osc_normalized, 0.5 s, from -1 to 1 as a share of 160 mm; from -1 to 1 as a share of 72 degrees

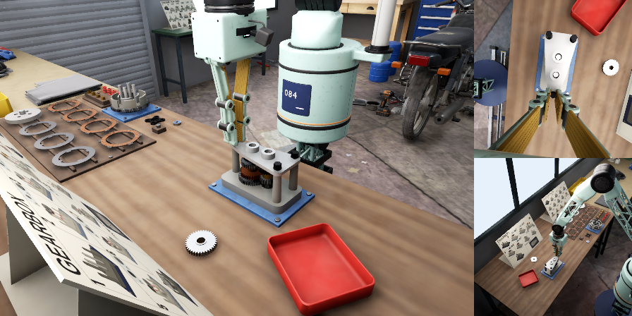R 643 192 946, 0 0 -100, 100 1 0, 12. Base. Camera 1080 636 1245, -61 -61 -50, -69 72 -3

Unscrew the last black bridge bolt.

[0.002, 0.001, 0.001, 0.001, -0.001, 0.615, 1.00, 0.000, 0.000, 0.000]
